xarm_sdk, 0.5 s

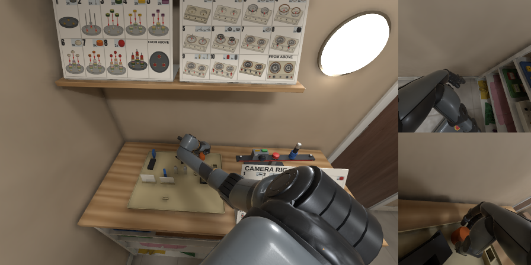R 572 -458 925, 0 0 -100, 3 -100 0, 38, tips 17 19 124, 26 73 125, 6 73 125, -13 40 67. L 245 303 725, 26 -76 -60, -49 -64 59, 96, tips 17 13 122, 29 -106 123, 6 -107 125, -18 -107 121. Base. Head -40 42. Camera 114 -54 1656, 57 -48 -67, -64 -77 0
right.set_servo_cartesian([572.0, -458.3, 925.2, 179.8, -0.2, 1.8])
right.set_gripper_position(335)
right.move_thumb(16.6, 18.9, 123.8)
right.move_index(25.9, 73.3, 124.9)
right.move_middle(5.6, 73.2, 124.8)
right.move_ring(-13.1, 40.3, 66.6)
left.set_servo_cartesian([245.3, 303.3, 725.4, 135.3, -32.7, -9.7])
left.set_gripper_position(850)
left.move_thumb(16.9, 12.7, 121.9)
left.move_index(29.1, -106.0, 123.5)
left.move_middle(5.6, -106.9, 124.6)
left.move_ring(-18.0, -107.0, 121.0)
base.move(0.0, 0.0, 0.0)
head.move(-39.9, 41.9)

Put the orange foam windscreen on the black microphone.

right.set_servo_cartesian([571.8, -458.3, 925.2, 179.8, -0.1, 1.8])
right.set_gripper_position(257)
right.move_thumb(16.7, 23.4, 123.0)
right.move_index(25.8, 68.7, 123.8)
right.move_middle(5.6, 69.5, 123.8)
right.move_ring(-13.1, 40.3, 63.2)
left.set_servo_cartesian([245.2, 303.3, 725.5, 135.3, -32.7, -9.7])
